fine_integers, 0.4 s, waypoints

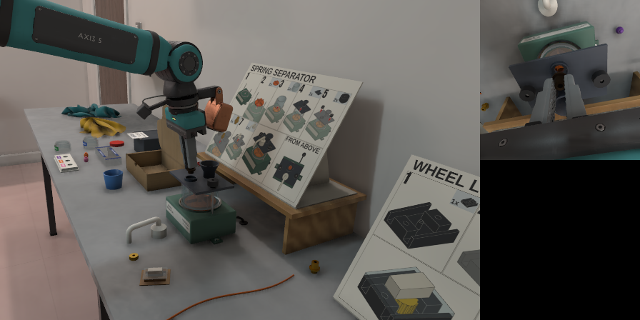R 685 134 173, 14 1 -99, -6 100 0, 14. Camera 371 -646 463, 47 82 -32, 88 -48 5
68513,13352,17342,-921,29954,50,1381

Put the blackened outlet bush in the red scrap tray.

71310,24636,25623,-8015,28981,655,0
